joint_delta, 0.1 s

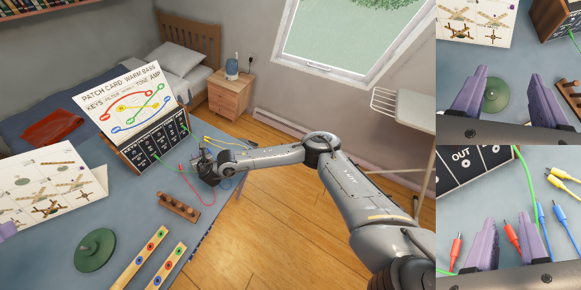R joints 69 39 -94 104 -26 -65 -62, 616 -139 64, 82 -5 -56, -6 -100 1, 27. L joints 137 77 -103 133 -81 0 -39, 459 328 355, 64 -8 -77, -12 -99 0, 50. Torso joints 684. Base. Camera 224 -36 688, 51 -29 -81, -49 -87 0

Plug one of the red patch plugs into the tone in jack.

R509481445458569522481500
